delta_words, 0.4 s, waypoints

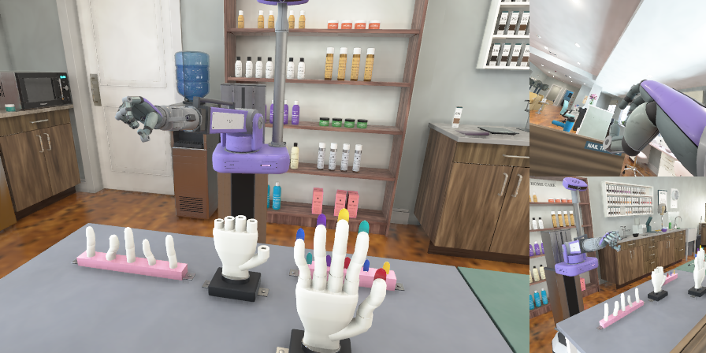R -308 136 739, -3 44 -90, -32 -86 -41, 15, tips 17 24 104, 18 71 105, 6 36 87, -8 31 78, -18 32 70. Base. Camera 1317, 1 32 95, 100 -3 0

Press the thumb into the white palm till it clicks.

R right 37 down 53 near 2 tipaway 13 ccw 9 tipleft 6 open 1t500500500i500500500m500500500r500500499l501500500
